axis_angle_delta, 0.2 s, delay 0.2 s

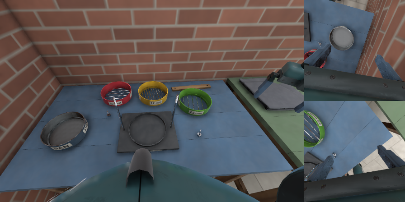R 361 -451 241, 3 5 -100, -56 -82 -6, 110. L 350 458 385, 0 0 -100, 0 100 0, 110. Base. Head -4 46. Camera 109 -6 531, 69 -5 -72, -7 -100 0

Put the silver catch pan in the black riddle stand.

right position: 1.1 2.1 -7.0; rotation: 0.24 0.30 -0.92 11.2
left position: 0.0 0.0 0.0
head: 0.1 0.0
